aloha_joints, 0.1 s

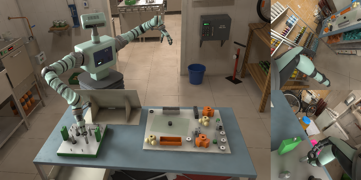R joints 78 85 -93 81 -121 50 -134, 553 -529 121, 1 1 -100, 85 -52 0, 25, tips 13 18 105, 20 56 106, 5 56 105. L joints -30 92 61 111 123 -95 46, 360 471 330, 0 0 -100, -100 0 0, 81, tips 13 10 103, 18 -89 104, 3 -89 105. Torso joints 301. Base. Camera 1523 -937 1003, -64 56 -53, 69 72 -9
[-0.523, 1.606, 1.067, 1.941, 2.146, -1.652, 0.797, 1.00, 0.013, 0.010, 0.103, 0.018, -0.089, 0.104, 0.003, -0.089, 0.105, 1.370, 1.492, -1.627, 1.406, -2.116, 0.867, -2.335, 0.32, 0.013, 0.018, 0.105, 0.020, 0.056, 0.106, 0.005, 0.056, 0.105, 0.301, 0.000, 0.000, 0.000]

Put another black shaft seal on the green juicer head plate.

[-0.523, 1.606, 1.068, 1.941, 2.146, -1.652, 0.797, 1.00, 0.013, 0.010, 0.103, 0.018, -0.089, 0.104, 0.003, -0.089, 0.105, 1.365, 1.493, -1.626, 1.404, -2.111, 0.859, -2.335, 0.13, 0.013, 0.022, 0.104, 0.020, 0.055, 0.105, 0.005, 0.054, 0.105, 0.301, 0.000, 0.000, 0.000]
